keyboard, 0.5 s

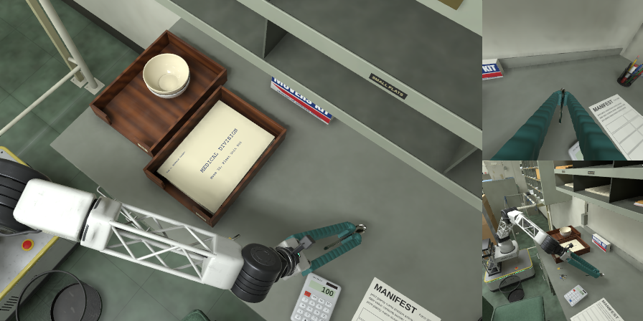R 306 1175 247, 67 67 33, 44 0 -90, 4. Camera 1279, 1 93 37, 100 -1 0

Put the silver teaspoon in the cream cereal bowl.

> a72 r51 w70 k1 q1 j2 x3
